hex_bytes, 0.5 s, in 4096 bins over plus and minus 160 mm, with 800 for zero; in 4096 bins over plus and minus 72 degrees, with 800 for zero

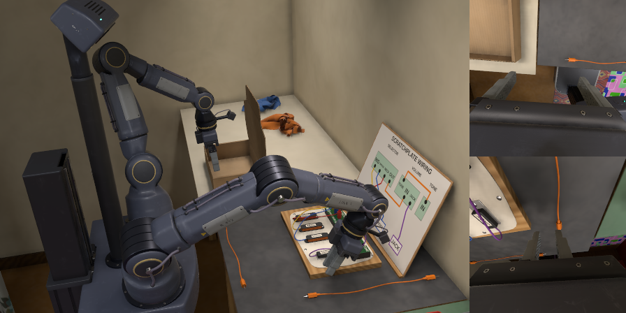R 188 898 1106, -47 88 -2, 5 1 -100, 25. L -132 777 1559, 8 100 1, 16 0 -99, 110. Base. Camera 975, -3 44 90, 100 8 0

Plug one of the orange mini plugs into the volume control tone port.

80690E9077CD6DF7B6C4E800800800800800800000800800800
